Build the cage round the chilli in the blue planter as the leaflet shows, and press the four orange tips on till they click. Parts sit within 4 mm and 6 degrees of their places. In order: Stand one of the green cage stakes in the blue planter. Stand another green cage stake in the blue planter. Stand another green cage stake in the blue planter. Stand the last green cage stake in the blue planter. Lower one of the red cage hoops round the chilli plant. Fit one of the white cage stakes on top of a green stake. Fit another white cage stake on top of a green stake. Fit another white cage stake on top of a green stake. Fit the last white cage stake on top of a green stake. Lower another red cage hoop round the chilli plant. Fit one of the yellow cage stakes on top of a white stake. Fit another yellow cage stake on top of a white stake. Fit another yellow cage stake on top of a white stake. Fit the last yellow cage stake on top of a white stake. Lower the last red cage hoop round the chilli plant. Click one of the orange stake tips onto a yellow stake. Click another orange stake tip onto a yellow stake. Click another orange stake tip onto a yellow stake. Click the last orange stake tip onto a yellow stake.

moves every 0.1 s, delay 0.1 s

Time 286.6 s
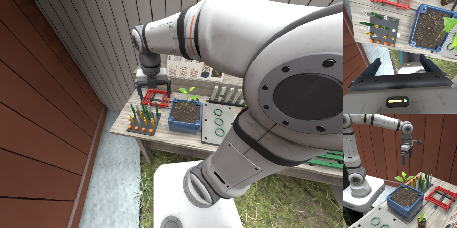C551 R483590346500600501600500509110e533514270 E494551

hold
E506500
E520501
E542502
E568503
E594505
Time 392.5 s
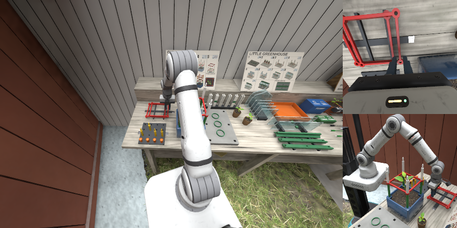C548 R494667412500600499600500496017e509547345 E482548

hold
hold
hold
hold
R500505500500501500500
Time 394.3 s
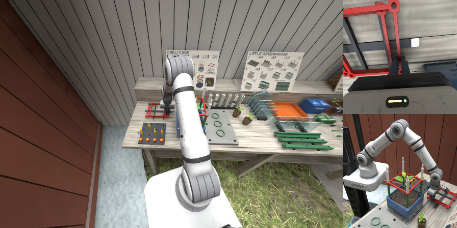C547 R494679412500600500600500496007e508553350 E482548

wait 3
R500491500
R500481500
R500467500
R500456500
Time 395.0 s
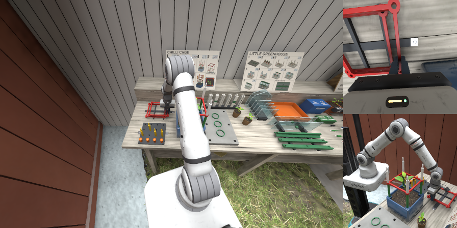C547 R494674412500600500600500496007e509549347 E482548

R501448500
R501445500
R502444499
R502444499
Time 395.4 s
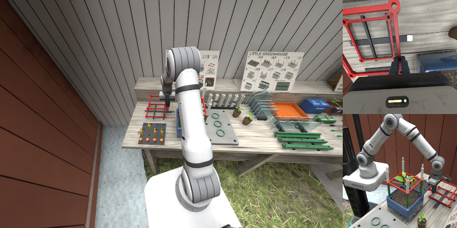C547 R494655412500600500600500496007e511541339 E482548

R503444498
R503444498
R505444497500499500500
R506444496
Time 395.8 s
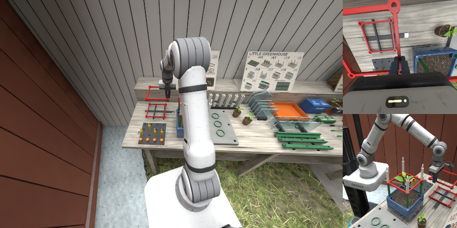C547 R495631411500600500600500495007e513533329 E482548

R507445495
R509445494
R513446492
R517449489
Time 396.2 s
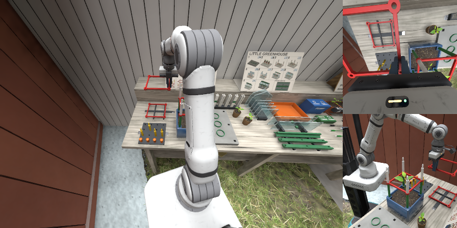C547 R498607409500600500600500496007e516527320 E482548

R523457484
R529465480
R537476475
R542484472
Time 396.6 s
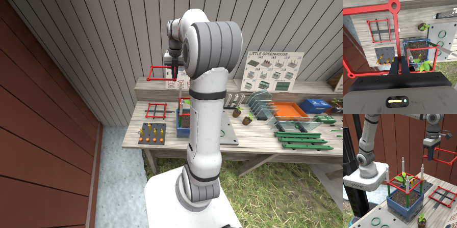C547 R508588402500600500600500496007e521522311 E482548

R545488470499499500500
R545488470
R546489469
R546491469500500500500
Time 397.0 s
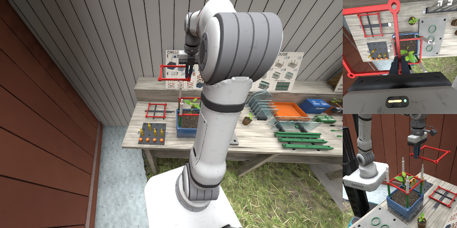C547 R526582390500600500600500497007e526518298 E482548

R546495469
R545501470
R539512474
R531522479
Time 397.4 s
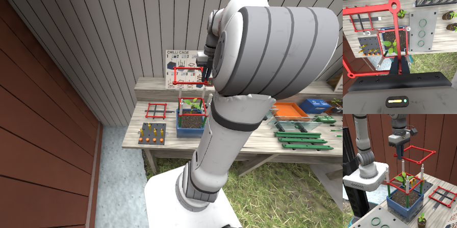C547 R545580377499600500600501497007e528516286 E482548

R519524488
R508519495
R502510499
hold
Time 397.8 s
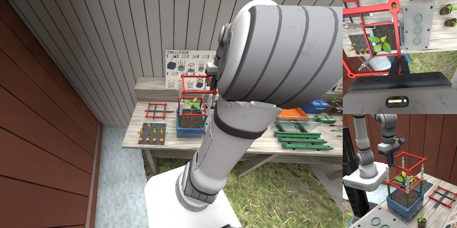C547 R554589371500600500600500497007e529516283 E482548

hold
R497505497
R494511493
R494515493
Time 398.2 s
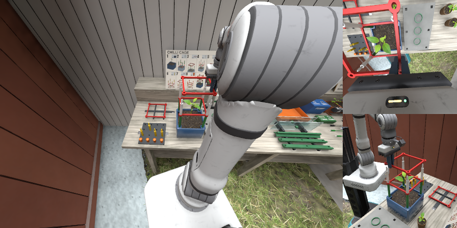C547 R554591370500600500600500497007e528515283 E482548

R496516495500499500500
R498515497
R500512499
R500511499
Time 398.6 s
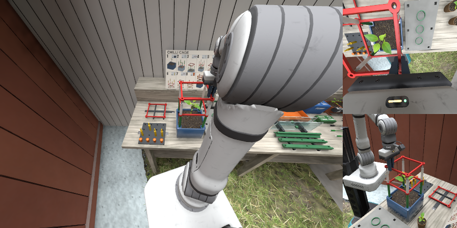C548 R552598368500600499600500498007e528515282 E482548

R500511500
R500510500
R500509500
R500506500
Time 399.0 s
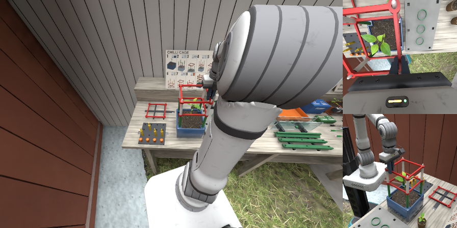C547 R552602368500600499600500498007e528515283 E482548

hold
hold
R500500500
hold
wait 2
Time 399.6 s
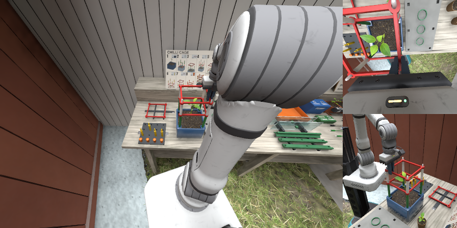C547 R552603368500600500600500498007e529516284 E482548

R500500500500500500511
hold
hold
hold
hold
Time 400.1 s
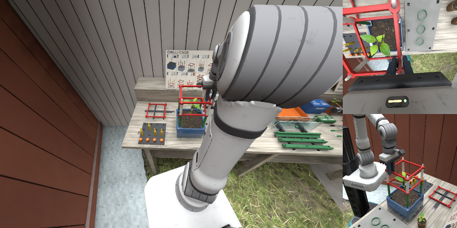C547 R552603368500600500600500498018e529516284 E482548

R500495500
R500488500
R496475499
R491464499500500500513
R477463497
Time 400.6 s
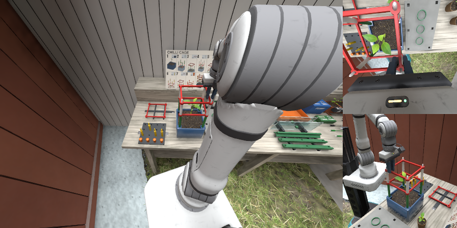C548 R552598368500600500600500498018e528515282 E482548

R462469496500501500500
R451479495
R446489494
R445497494
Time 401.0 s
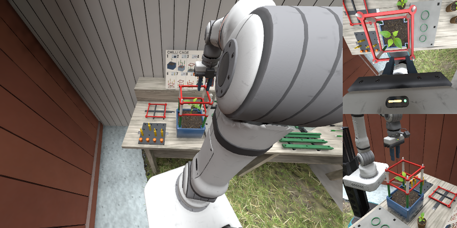C547 R538585367501600500600499497031e526515275 E482548

R444501494
R444507493
R445513493
R450522494
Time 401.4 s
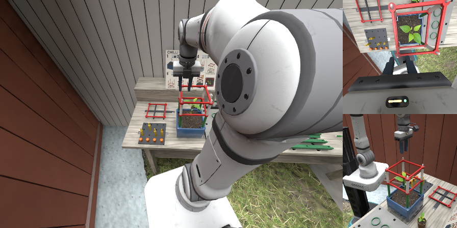C547 R514585364501600500600499497031e526515273 E482548

R456532495
R463542496500501501500
R470549497
R477552497
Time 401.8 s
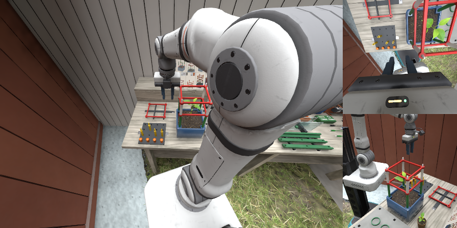C547 R495597362501600500600499497031e524515277 E482548

R482554497
R487556498
R490556499500501500500
R493556499
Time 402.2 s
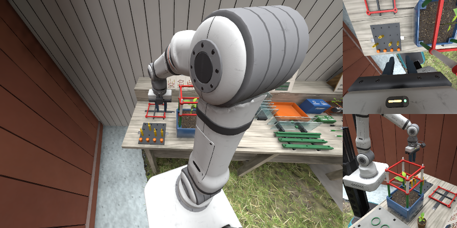C547 R487620361500600500600500497031e520516287 E482548

R494556498
R496553498
R498549499
R500538500
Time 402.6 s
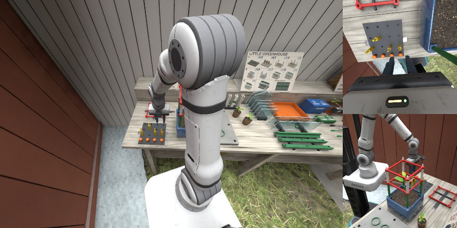C547 R484643360501600500600499496031e513520301 E482548

R500526500
R500513499
hold
R500500500
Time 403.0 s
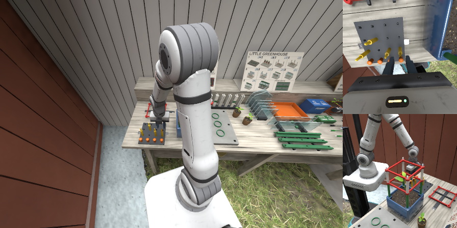C547 R484656360500600500600500496031e508523310 E482548

hold
hold
R501504500
R501511500
R501520500
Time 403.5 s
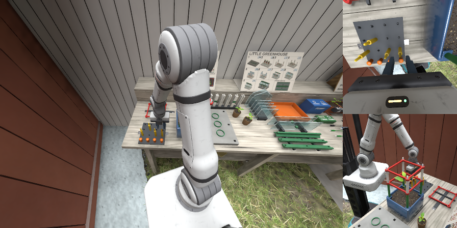C547 R484657360500600500600500496031e508524310 E482548

R501527500
R501530500
R501530499
R501525499
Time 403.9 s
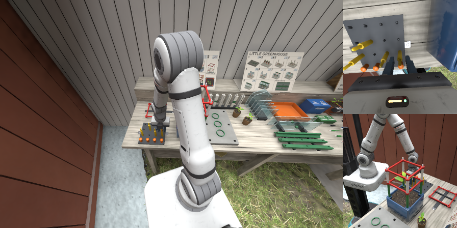C547 R484668360500600500600500496031e504528318 E482548

R500518499
R500510500
R500504500
hold
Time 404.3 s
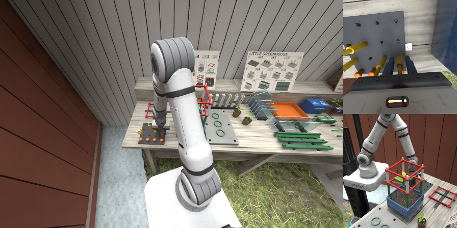C547 R484675360500600500600500496031e501533325 E482548

R500500500500500500469
hold
hold
hold
hold
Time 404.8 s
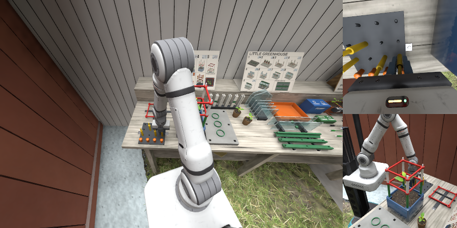C547 R484675360500600500600500496015e501533325 E482548

hold
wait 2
R500491500
R500481500
R500468500
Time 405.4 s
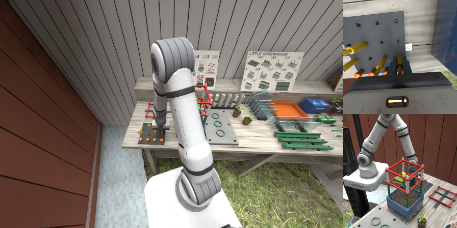C548 R484674360500600500600500496014e502532324 E482548

R500459500
R501450500
R501446500
R502444501
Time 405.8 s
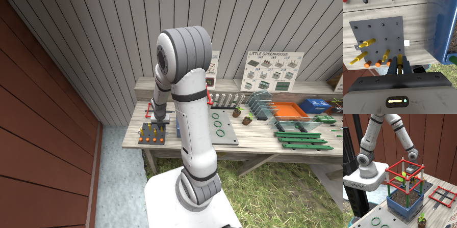C547 R484658360500600500600500496014e508524311 E482548

R502444502
R503444503
R504444503
R506445504500499500500
